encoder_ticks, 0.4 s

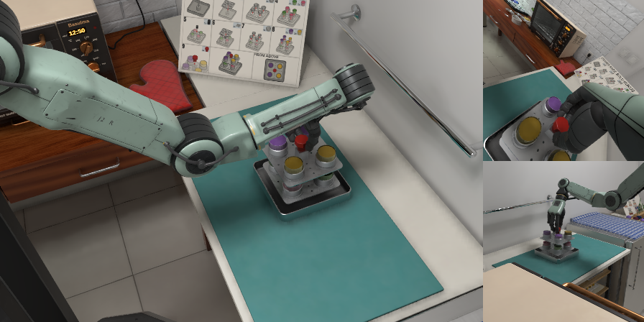R joints -13 37 65 38 -109 -95, 601 241 977, 0 0 -100, -48 88 0, 29, tips 19 31 149, 31 79 150, 8 79 150, -14 49 79. Torso joints 763. Camera 385 -657 1866, 5 69 -72, 99 -13 -6
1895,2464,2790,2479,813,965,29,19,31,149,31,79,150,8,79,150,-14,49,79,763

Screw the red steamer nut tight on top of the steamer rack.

1901,2443,2826,2484,834,1023,12,21,49,144,30,69,148,8,71,147,-14,49,74,763
